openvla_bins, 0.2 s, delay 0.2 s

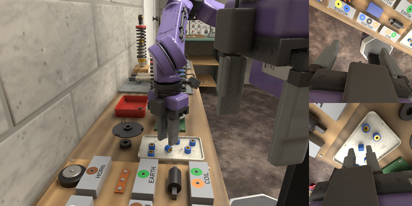R 35 89 570, 3 93 36, -71 -24 66, 27. L 105 22 236, 1 92 38, -18 -37 91, 94. Base. Camera 352, -1 -92 -38

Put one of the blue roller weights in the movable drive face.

128 128 128 128 129 128 73 128 128 128 128 128 128 255 128 128 128
